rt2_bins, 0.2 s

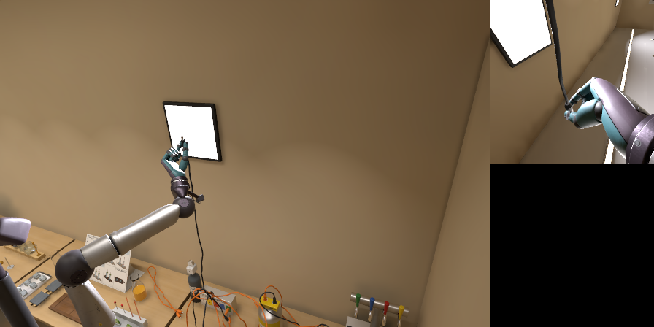R 529 -75 1940, 62 -12 78, 20 98 -1, 2, tips 15 36 124, 17 59 126, 7 45 63, -10 44 55, -22 42 50. Base. Camera -303 -746 2353, 80 41 -44, 42 -91 -8

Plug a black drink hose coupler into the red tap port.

0 128 128 169 128 128 128 255 128 128 128 128 128 128 128 128 128 128 128 128 128 128 128 128 128 128
